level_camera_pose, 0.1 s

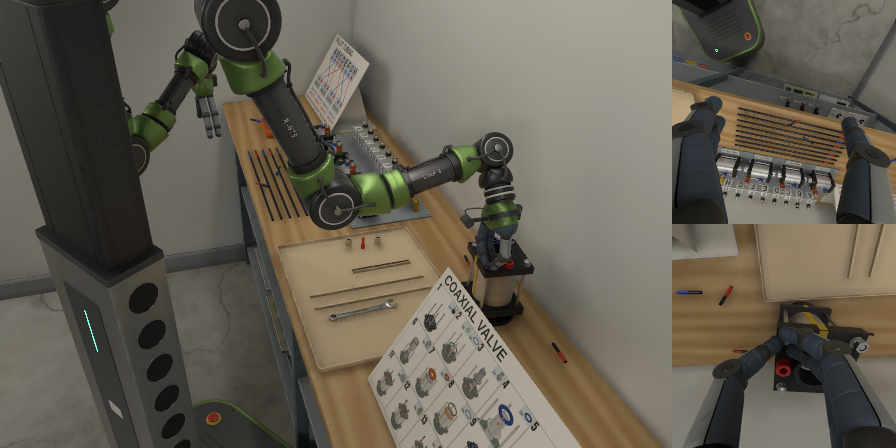R 339 736 973, 0 100 0, -31 0 95, 0, tips 0 -10 147, 12 3 145, -12 9 147. L -361 645 1493, 0 100 0, -44 0 90, 126, tips 0 75 145, 12 -74 147, -12 -74 147. Base. Camera 1780, 0 55 83, 100 -1 0
R585684493500600500469500595000t500500500i500500500m500500500 L410661623500600500456500590126t500500500i500500500m500500500 B500500500

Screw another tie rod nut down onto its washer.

R586682493500600500422500563000t500503499i500497498m500495499
